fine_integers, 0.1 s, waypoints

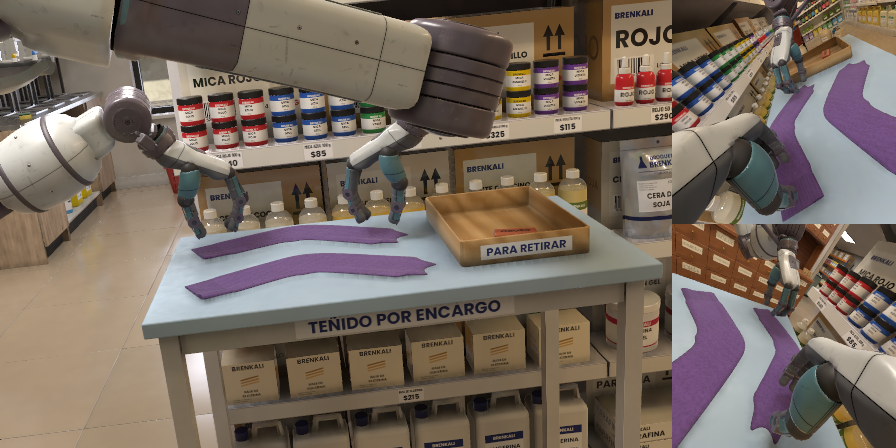R 757 -221 48, -1 1 -100, -1 100 1, 44, tips 22 26 153, 29 90 155, 6 90 154. L 616 43 52, 1 -1 -100, -84 55 -1, 40, tips 22 -28 153, 30 -88 154, 6 -88 154. Base. Camera -362 -808 406, 82 50 -28, 49 -87 -9
75697,-22074,4845,227,-31332,-176,4378,2161,2601,15347,2941,8989,15493,564,9049,15440,61583,4292,5196,-14897,27597,-191,3959,2150,-2816,15343,2961,-8784,15439,593,-8846,15430,0,0,0

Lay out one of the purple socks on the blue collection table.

75743,-22125,3524,209,-31351,6,3667,2162,3341,15197,2941,8506,15343,561,8880,15440,61520,4325,3356,-14908,27652,-75,3987,2161,-2781,15349,2959,-8874,15488,596,-8876,15430,-12,30,-2
